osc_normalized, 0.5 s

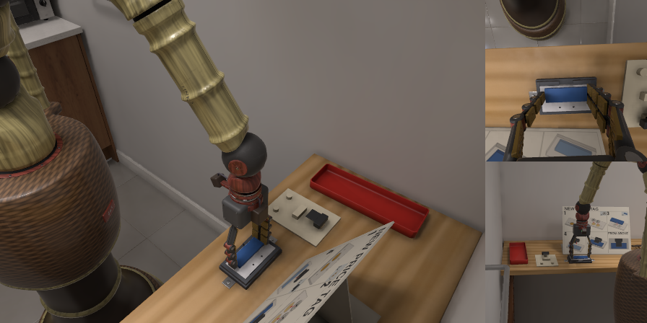R 579 -90 40, 1 0 -100, 56 83 0, 85. Camera 648 -595 729, -11 76 -64, 99 13 -2

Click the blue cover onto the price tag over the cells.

[0.000, 0.004, -0.043, 0.000, 0.000, 0.000, -0.10]
